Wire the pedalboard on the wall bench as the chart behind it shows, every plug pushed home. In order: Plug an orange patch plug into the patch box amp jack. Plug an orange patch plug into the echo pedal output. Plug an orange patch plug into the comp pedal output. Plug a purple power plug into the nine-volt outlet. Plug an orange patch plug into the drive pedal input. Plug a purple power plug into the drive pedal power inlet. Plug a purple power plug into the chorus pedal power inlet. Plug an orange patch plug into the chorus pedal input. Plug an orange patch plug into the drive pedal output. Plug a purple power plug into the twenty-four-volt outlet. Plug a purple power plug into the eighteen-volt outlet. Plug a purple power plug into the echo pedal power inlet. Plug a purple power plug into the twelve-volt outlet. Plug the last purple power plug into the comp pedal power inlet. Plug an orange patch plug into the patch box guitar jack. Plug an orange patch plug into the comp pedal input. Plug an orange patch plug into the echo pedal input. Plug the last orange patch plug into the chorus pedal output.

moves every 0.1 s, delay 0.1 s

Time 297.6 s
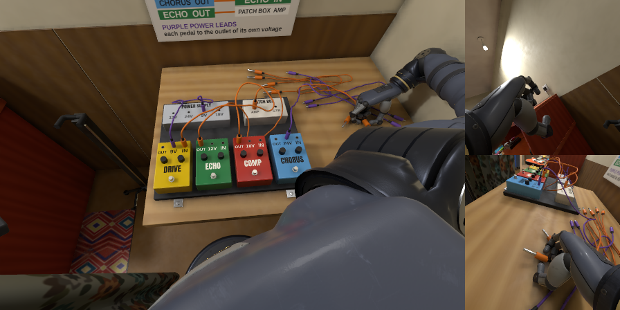C560 R606638351498592460400500506013t518527605i518567607m506543578r490540566l478539559e616574300 L373580283450551570530586459033t516486610i515420610m506457574r490460566l479461560e408615168 E465560

Rm501499499r499501500
Ri499499502
Rt497499503m500499498
Rm500500498
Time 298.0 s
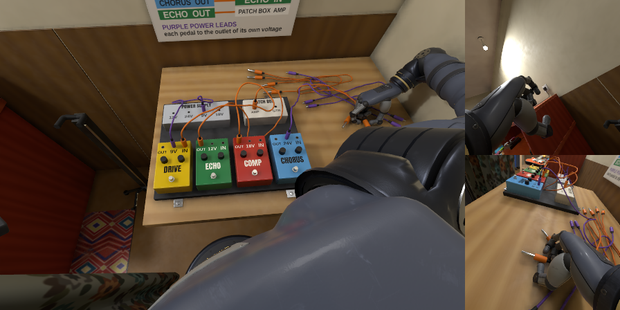C560 R606638351498592460400501506013t518527606i518567607m507543578r490541566l478539560e616574300 L373580283450551570530586459033t516486610i515420610m506457574r490460566l479461560e408615168 E465560

Ri499500502m500501497r501500500
hold
hold
Rt497499503m499500500
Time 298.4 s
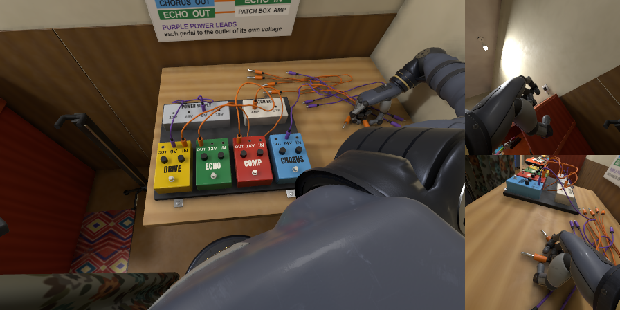C560 R606638351498592460400501506013t518527606i517567607m507543575r490541566l478539560e616574300 L373580283450551570530586459033t516486610i515420610m506457574r490460566l479461560e408615168 E465560

Rt498503501i500496501
Rt499504501i500495501
R503510497i501495500
R503510497t500504500i501495500
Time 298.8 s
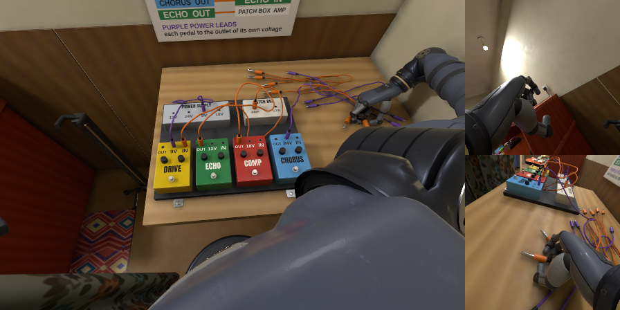C560 R606638351498592460400501506012t518527606i518565608m506543575r490541566l478539560e616574300 L373580283450551570530586459033t516486610i515420610m506457574r490460566l479461560e408615168 E465560

hold
Ri500496501
Rt499498501i500496501
hold
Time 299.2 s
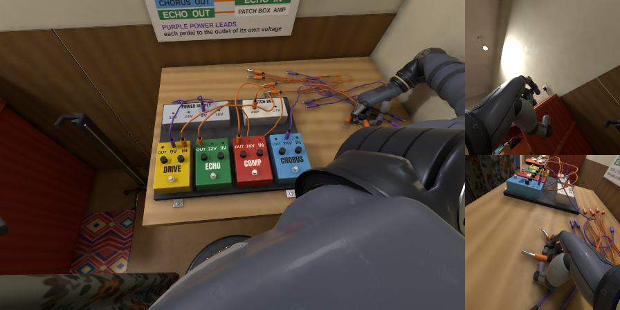C560 R606638351498592460400501506007t519530605i519561607m506543574r490541566l478539560e616574300 L373580283450551570530586459033t516486610i515420610m506457574r490460566l479461560e408615168 E465560

Ri500496501
hold
R503507497i500497502
R503504495500500500500i500497502
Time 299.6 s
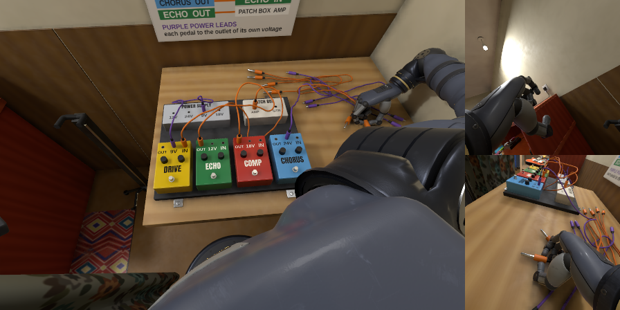C560 R606638351498592460400500506006t519529605i519557606m506543574r490541566l478539560e616574300 L373580283450551570530586459033t516486610i515420610m506457574r490460566l479461560e408615168 E465560

R503498495t499499501i500501501
R503487497t500508498i501494496m500500498r500500498l501500499e504494495
R502476501t502517493i503487491m500500497r500500497l501500497e504489498
R501469504t502520491i503484489
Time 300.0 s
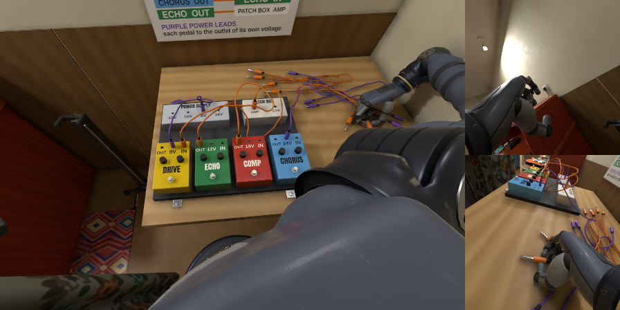C561 R606636349498592460400500506005t518530606i519556607m506543574r490541566l479539559e616573297 L373580282449551570530586459033t516486610i515420610m506457574r490460566l479461560e407614167 E465560

R500472505t499496503i499504504r499500500l500500499
R500485503t499499503i499501504m500501503r500500503l500500502
R500496501
R501500500t500502501m500500502r500500502
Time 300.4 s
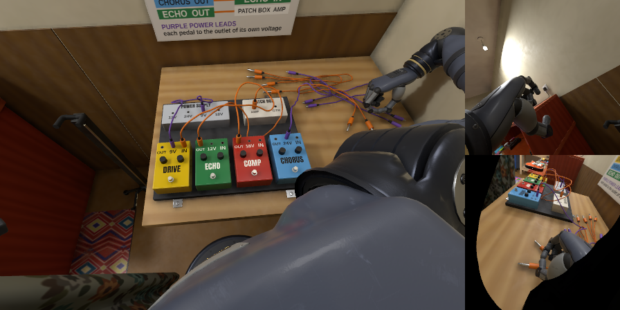C561 R607625351498592460400500506000t518536605i519552606m506543572r490540564l479539558e617570297 L373580282449551570530586459033t516486610i515420610m506457574r490460566l479461560e407614168 E465560

Rt500503500l500500501
Rt500504500
Rt500504500
Rt500500501i500504500
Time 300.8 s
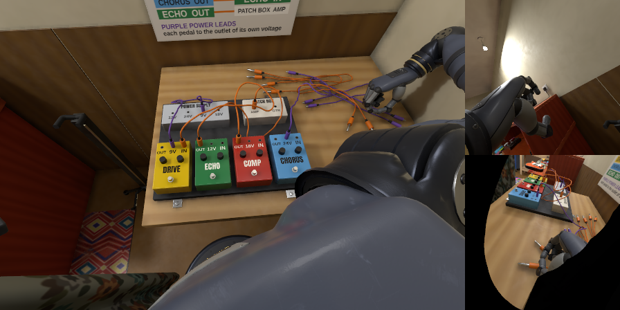C561 R607625351498592460400500506000t518539606i519552608m506543574r490540566l479539560e617570297 L373580282449551570530586459033t516486610i515420610m506457574r490460566l479461560e407614167 E465560

R500500500500499500500t500491500i499512500
R499500501500498500500t500488500i498514500
R499500503499498500500t500489501
R500499504499497500500t500494501
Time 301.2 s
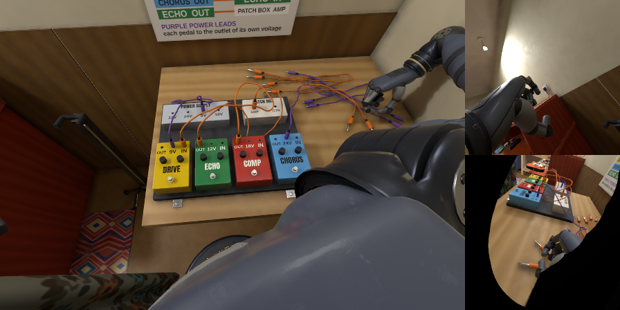C561 R607625351499592460400500504005t518533606i518562608m506543574r490540566l479539560e617570298 L373580282449551570530586459033t516486610i515420610m506457574r490460566l479461560e407614167 E465560

R500499504499496500500t500498500i500502500
R499500503499496500500t500499499
R499500503499496500500
R500500503499496500500
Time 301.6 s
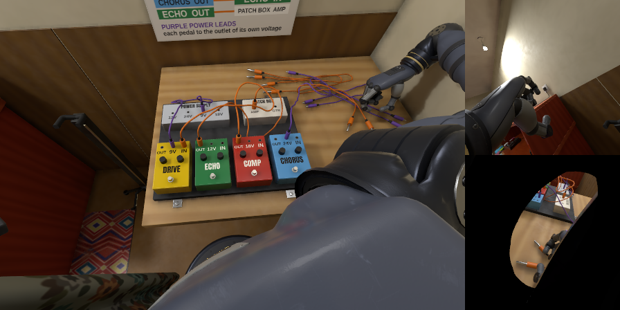C561 R607625353501591458400500498013t518527607i517567608m506543574r490540566l479539560e615567303 L373580282449551570530586459033t516486610i515420610m506457574r490460566l479461560e407614167 E465560

R500500504499496500500
R499499504499496500500
R499499504499496500500
R499500503499496500500
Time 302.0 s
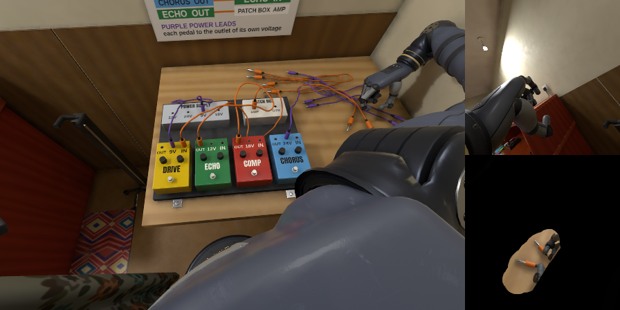C561 R606624354504590457400500492013t518527606i517567608m506543574r490540566l479539560e613564307 L373580282449551570530586459033t516486610i515420610m506457574r490460566l479461560e407614167 E465560

R499500503499496500500
R500499504499496500500
R500499504499497500500
R500499502499498500500
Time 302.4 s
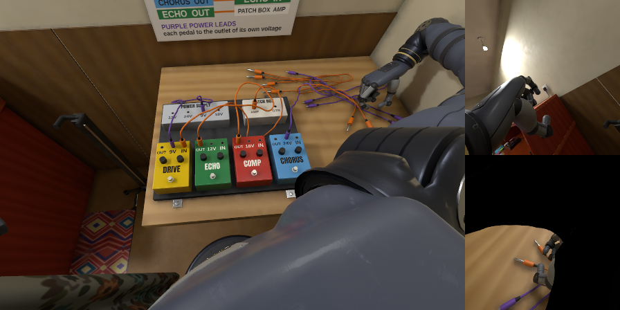C561 R606624356506589456401500487013t518527606i517567608m506543574r490540566l479539560e611562311 L373580282449551570530586459033t516486610i515420610m506457574r490460566l479461560e407614167 E465560

R500500501
hold
hold
R502513488500501500500
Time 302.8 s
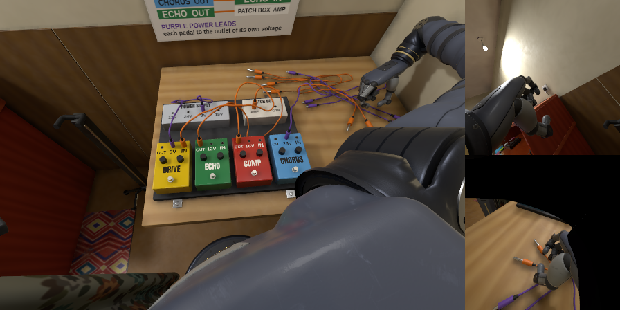C561 R606624356507589455401500485013t518527606i517567608m506543574r490540566l479539560e610560314 L373580282449551570530586459033t516486610i515420610m506457574r490460566l479461560e407614167 E465560

R504525477500502500500
R505527479e508515481
R502521489501501500500e503505493
R500515495
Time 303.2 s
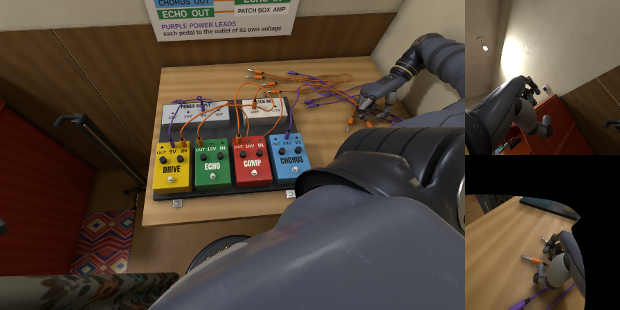C560 R608634349506589455401500487013t518527606i517567608m506543574r490540566l479539560e613567307 L373580282449550570530586459033t516486610i515420610m506457574r490460566l479461560e407615168 E465560

R500510496
R500506498
R500504499
hold
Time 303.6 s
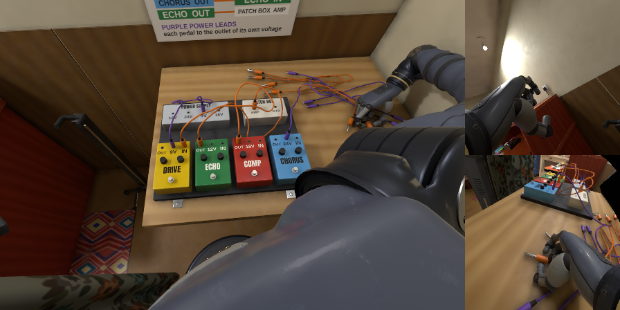C561 R608638348506589455401500487013t518527606i518567608m506543574r490540566l479539560e613567306 L373580282449551570530586459033t516486610i515420610m506457574r490460566l479461560e408615167 E465560

hold
Rt499504500i500496500
Rt499505500i500495500
hold
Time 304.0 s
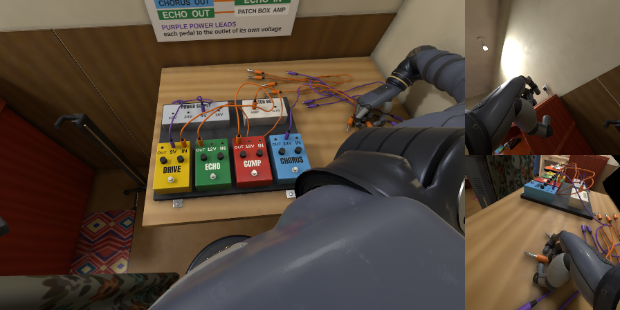C560 R608638348506589456401500487011t518528606i518565608m506543574r490540566l479539560e614567306 L373580282449551570530586459033t516486610i515420610m506457574r490460566l479461560e408615167 E465560

Ri501495500
Ri501495500
Rt500502500i501495500
Rt500503500i500495500
